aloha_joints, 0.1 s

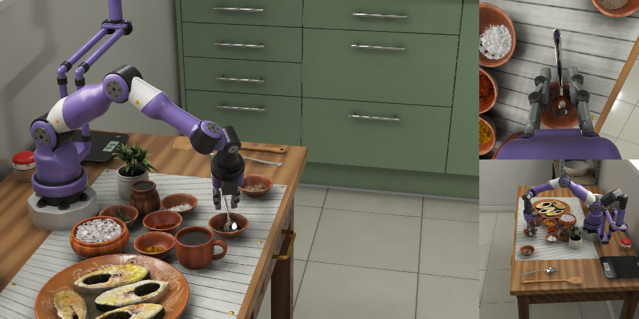R joints 12 49 73 -52 63 102, 366 37 50, -16 40 -91, 93 36 0, 22. Camera 759 -1413 897, -22 87 -44, 97 23 -2
[0.214, 0.857, 1.274, -0.900, 1.102, 1.781, 0.27]

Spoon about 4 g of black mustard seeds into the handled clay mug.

[0.213, 0.857, 1.274, -0.899, 1.102, 1.781, 0.27]
